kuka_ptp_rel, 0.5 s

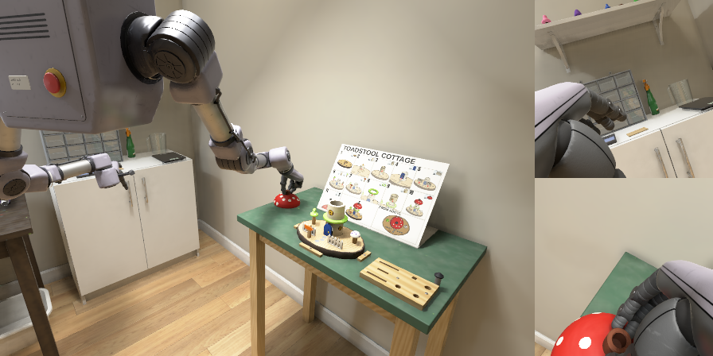R joints 37 -1 41 -16 -39 42, 693 -276 61, 13 17 -98, 88 -48 3, 22, tips 15 24 125, 22 62 126, 5 62 126, -11 40 66, -27 38 60. L joints -10 24 100 127 44 -80, 500 453 108, 65 29 -70, -40 -66 -64, 96, tips 15 12 123, 26 -105 124, 5 -106 125, -16 -106 122, -40 -102 103. Torso joints 640. Base. Camera -464 -554 528, 90 29 -33, 31 -95 1

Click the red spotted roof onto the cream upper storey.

R: PTP_REL {A1 -1.18, A2 -0.06, A3 5.64, A4 1.23, A5 -4.31, A6 -1.72}
R: GRIP(4.0)
R: SET_thumb({thumb_x 1.0, thumb_y 16.4, thumb_z -4.0})
R: SET_index({index_x -1.2, index_y -5.5, index_z -2.7})
R: SET_middle({middle_x 0.0, middle_y -9.8, middle_z -3.0})
R: SET_ring({ring_x 0.0, ring_y 0.4, ring_z -5.0})
R: SET_little({little_x 0.0, little_y 0.0, little_z -3.2})
